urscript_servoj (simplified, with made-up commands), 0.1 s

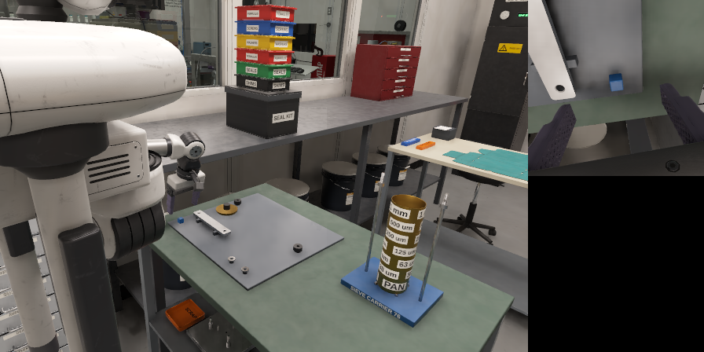R joints -95 93 94 109 103 90 75, 602 367 917, -1 26 -97, -100 0 1, 84. Torso joints 665. Base. Camera 8 -515 1440, 69 62 -37, 68 -73 4
servoj([-1.6499, 1.6149, 1.6370, 1.8939, 1.8012, 1.5649, 1.3143])
rq_move(60)
set_torso([0.665])
set_base([0.000, 0.000, 0.0000])

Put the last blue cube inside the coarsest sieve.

servoj([-1.6516, 1.6132, 1.6404, 1.8946, 1.8056, 1.5595, 1.3233])
rq_move(153)
